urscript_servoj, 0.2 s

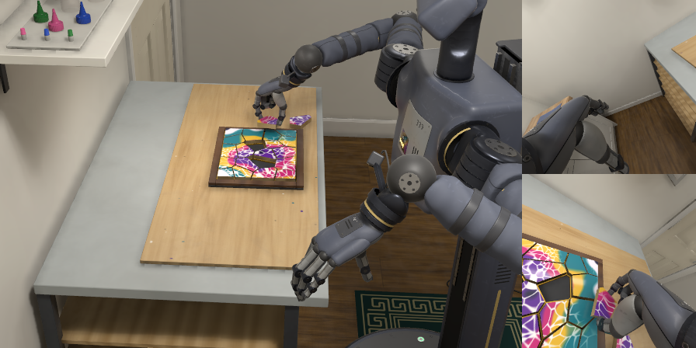R joints 98 117 -107 137 47 -70 69, 335 -491 902, -1 1 -100, 76 -65 -1, 27, tips 15 18 124, 14 75 125, 6 45 63, -10 42 56, -22 41 51. L joints 108 94 -80 128 85 -82 34, 421 384 1079, 0 0 -100, -100 0 0, 96, tips 15 12 123, 21 -106 124, 4 -106 125, -13 -107 122, -28 -104 102. Torso joints 647. Base. Camera 726 1244 1867, -17 -82 -54, -98 20 1
servoj([1.7163, 2.0409, -1.8699, 2.3896, 0.8123, -1.2165, 1.1974]) # right
rq_move(182) # right
set_thumb([0.015, 0.018, 0.124]) # right
set_index([0.014, 0.075, 0.125]) # right
set_middle([0.006, 0.045, 0.063]) # right
set_ring([-0.010, 0.042, 0.056]) # right
set_little([-0.022, 0.041, 0.051]) # right
servoj([1.8824, 1.6411, -1.3883, 2.2313, 1.4898, -1.4300, 0.5980]) # left
rq_move(0) # left
set_thumb([0.015, 0.012, 0.123]) # left
set_index([0.021, -0.106, 0.124]) # left
set_middle([0.004, -0.106, 0.125]) # left
set_ring([-0.013, -0.107, 0.122]) # left
set_little([-0.028, -0.104, 0.102]) # left
set_torso([0.647])
set_base([0.000, 0.000, 0.0000])

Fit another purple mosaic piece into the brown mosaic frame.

servoj([1.7843, 1.7433, -1.9753, 2.4219, 0.7620, -1.5806, 1.7719]) # right
rq_move(222) # right
set_thumb([0.016, 0.029, 0.122]) # right
set_index([0.016, 0.063, 0.123]) # right
set_ring([-0.011, 0.042, 0.056]) # right
set_little([-0.021, 0.041, 0.051]) # right
servoj([1.8813, 1.6406, -1.3898, 2.2293, 1.4892, -1.4279, 0.5968]) # left
set_base([0.000, 0.000, -0.0005])
